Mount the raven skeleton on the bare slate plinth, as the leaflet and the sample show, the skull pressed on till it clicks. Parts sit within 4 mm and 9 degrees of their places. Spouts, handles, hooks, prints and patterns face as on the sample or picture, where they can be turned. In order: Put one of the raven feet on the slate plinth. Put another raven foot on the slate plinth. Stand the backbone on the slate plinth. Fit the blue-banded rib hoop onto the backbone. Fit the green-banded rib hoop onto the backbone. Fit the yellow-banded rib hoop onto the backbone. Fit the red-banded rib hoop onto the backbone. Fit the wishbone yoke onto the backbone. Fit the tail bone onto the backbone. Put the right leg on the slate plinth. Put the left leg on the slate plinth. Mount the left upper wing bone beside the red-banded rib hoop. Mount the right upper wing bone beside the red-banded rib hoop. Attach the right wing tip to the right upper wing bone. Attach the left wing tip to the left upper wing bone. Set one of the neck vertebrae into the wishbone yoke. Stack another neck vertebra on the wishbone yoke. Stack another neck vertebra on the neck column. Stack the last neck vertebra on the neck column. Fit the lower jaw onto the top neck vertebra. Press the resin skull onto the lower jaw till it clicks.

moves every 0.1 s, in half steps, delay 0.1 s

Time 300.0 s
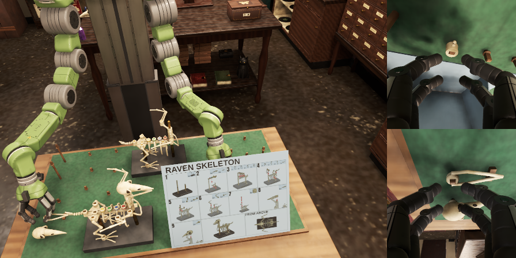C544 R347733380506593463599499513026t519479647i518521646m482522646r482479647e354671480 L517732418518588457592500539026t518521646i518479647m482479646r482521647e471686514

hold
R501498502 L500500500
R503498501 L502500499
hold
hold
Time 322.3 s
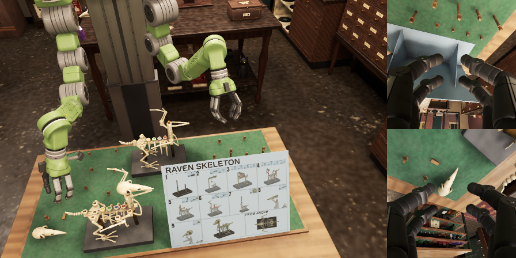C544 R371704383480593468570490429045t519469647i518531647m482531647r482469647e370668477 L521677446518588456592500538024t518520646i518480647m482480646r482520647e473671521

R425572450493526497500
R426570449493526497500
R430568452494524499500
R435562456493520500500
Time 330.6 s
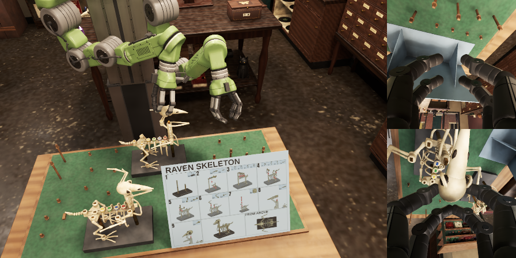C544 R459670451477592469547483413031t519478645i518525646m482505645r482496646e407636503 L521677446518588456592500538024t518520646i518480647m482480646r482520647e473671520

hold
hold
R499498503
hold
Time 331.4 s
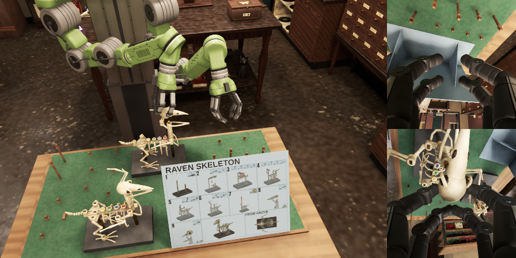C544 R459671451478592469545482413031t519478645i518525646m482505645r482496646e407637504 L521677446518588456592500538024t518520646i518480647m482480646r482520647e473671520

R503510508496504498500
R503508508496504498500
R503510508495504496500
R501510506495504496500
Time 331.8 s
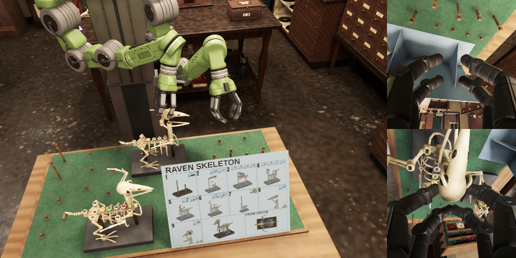C544 R460674452479592467542478412031t519478645i518525646m482505645r482496646e407640505 L521677446518588456592500538024t518520646i518480647m482480646r482520647e473671520

R499510506
R498508504
R497510502
R498512501
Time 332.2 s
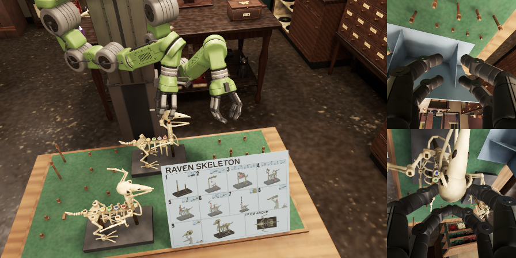C544 R460676453479592465540476412031t519478645i518525646m482505645r482496646e407643505 L521677446518588456592500538024t518520646i518480647m482480646r482520647e473671520

R498512501
R498510504
R497510502
R497512502
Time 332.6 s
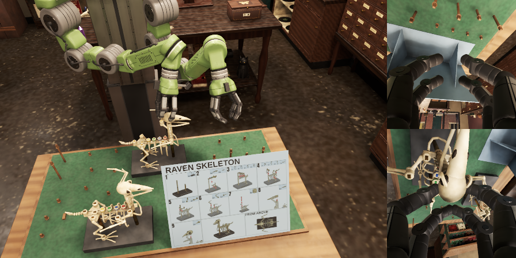C544 R460678453479592466540476412031t519478645i518525646m482505645r482496646e407645505 L521677446518588456592500538024t518520646i518480647m482480646r482520647e473671520

R497510502
R498510504499500498500
R498514504
R499518503
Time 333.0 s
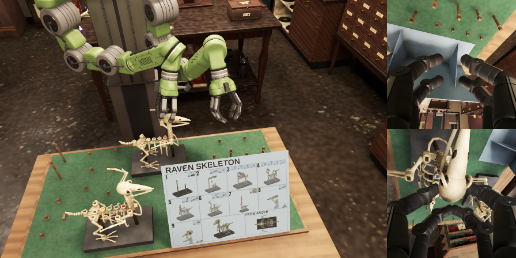C544 R460680453480592465540475412031t518478645i518525646m482505645r482496646e406647505 L521677446518588456592500538024t518520646i518480647m482480646r482520647e473671520

R499522503
R498524501t500534482i499449469
R498526501
hold
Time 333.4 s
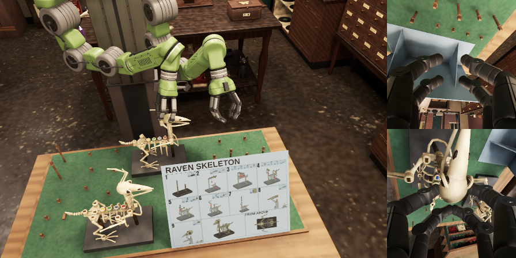C544 R460681453482592464540474412031t518479644i518526645m482505645r482496646e406649505 L520677447518588456592500538024t518520646i518480647m482480646r482520647e473671520

hold
R498526501
R498528501
R498532501
R498536501
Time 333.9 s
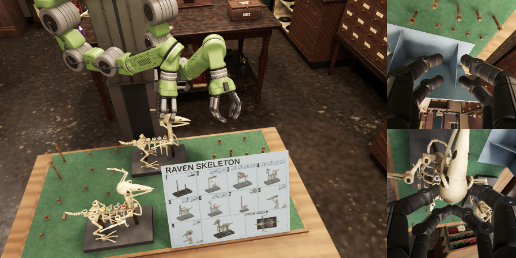C544 R460681453482592464539473412031t517479644i518526645m482505645r482496646e406649506 L520677447518588456592500538024t518520646i518480647m482480646r482520647e473671520

R498538501
hold
hold
R500524500
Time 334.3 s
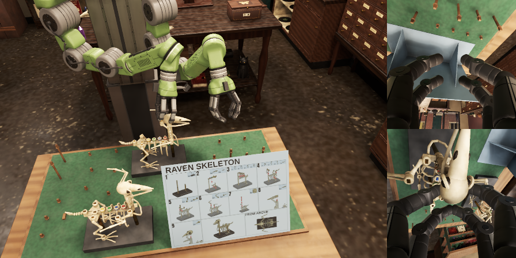C544 R460681453483592464539473412031t517480644i518527645m482505645r482496646e406650506 L520677447518588456592500538024t518520646i518480647m482480646r482520647e473671520

R500512500
R500502500
R499492503
R499492503
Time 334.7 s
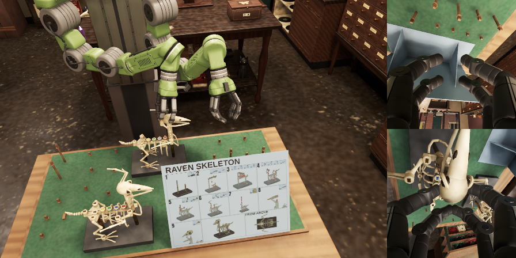C544 R460681453481592465540474412031t518479644i518527645m482505645r482496646e406649506 L521677446518588456592500538024t518520646i518480647m482480646r482520647e473671520

hold
R498494504t501535481i500450470
hold
hold
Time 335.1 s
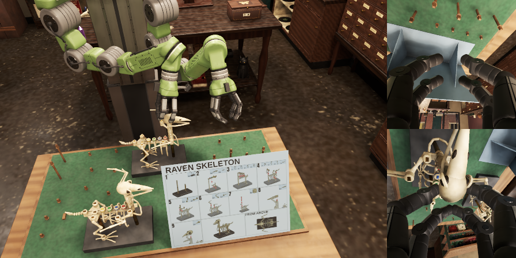C544 R460680453480592465540475412031t518478645i518526646m482505645r482496646e406648506 L521677446518588457592500538024t518520646i518480647m482480646r482520647e473671520

hold
R497498502
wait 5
Rm500457461r500545459
Rm500458461r500544459
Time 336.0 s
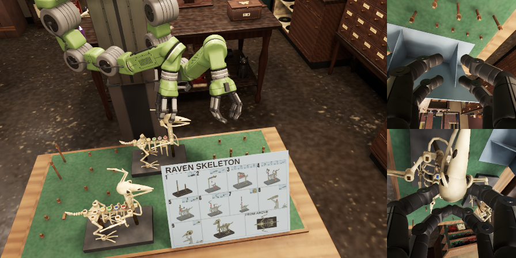C544 R460680453480592465540475412031t519478645i518526646m482505645r482496645e406648506 L521677446518588456592500538024t518520646i518480647m482480646r482520647e473671520

R497498502500500500500t499526488i500462482m500468476r500534474
Rt500508498i500488497m500491495r500509495
Rt500499500i500500501m500504500r500496500
Rt501499500i500501500m500504500r500495500
Rt500499499i500501499m500505500r500495500
Rt500499499i500501499r500496500
Rt500494500i500505500m500508501r500492501
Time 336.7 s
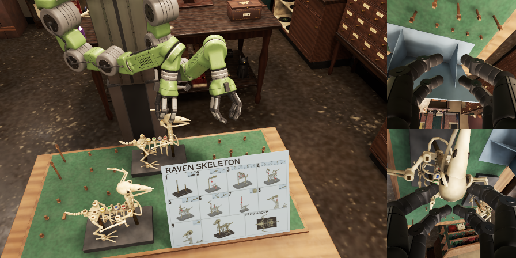C544 R460680453480591465541475412037t519475645i518528646m482510645r482492645e406648506 L521677446518588456592500538024t518520646i518480647m482480646r482520647e473671520

Rt500487501i500511501m500517501r500483501
Rt500490502i500508501m500519501r500480501
Rt500496501i500503500r500484500
R498496504t500502500i500498500
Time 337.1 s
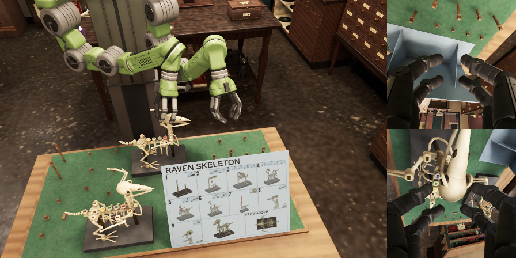C544 R460680453480592465541475412056t519465646i518537647m482524646r482477647e406648506 L521677446518588456592500538024t518520646i518480647m482480646r482520647e473671520

R498482504t500504500i500497500r500496500
R498466501t500504500i500496500
R500448496i500496500
R499438484500502500500m500499500r500501500
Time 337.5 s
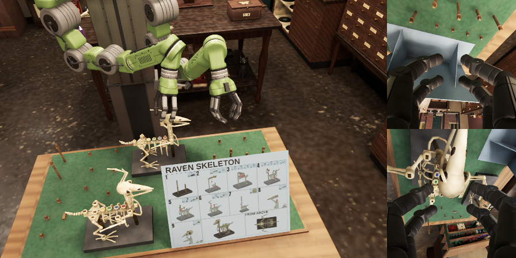C544 R460677453480592465541475412050t519468646i518534646m482531647r482469647e407645505 L521677446518588456592500538024t518520646i518480647m482480646r482520647e473671520

R503432463i500498500e518434475
R505432443
R507434435
R505442440
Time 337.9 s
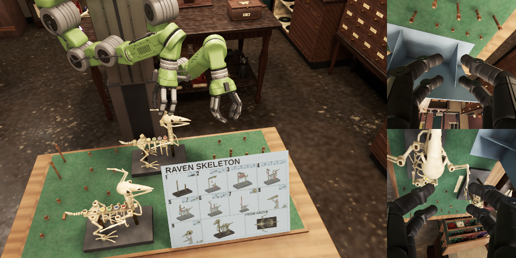C544 R461664446479592465540476412047t519469646i518532647m482531647r482469647e410633501 L521677446518588456592500538024t518520646i518480647m482480646r482520647e473671520

R503454456
R500468474
R496484490
hold
